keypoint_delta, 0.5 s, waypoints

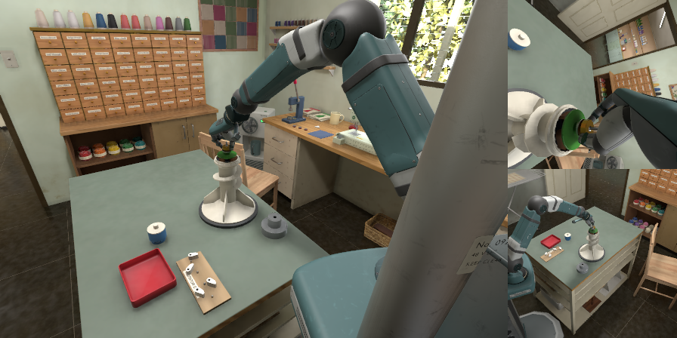R -93 353 847, 19 88 43, -92 0 39, 13, tips 16 27 124, 16 65 125, 6 45 63. Base. Camera 635, 1 46 89, 100 -2 0

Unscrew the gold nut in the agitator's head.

R511492523515514448484514480t500482500i500520500m500499504 B500500500
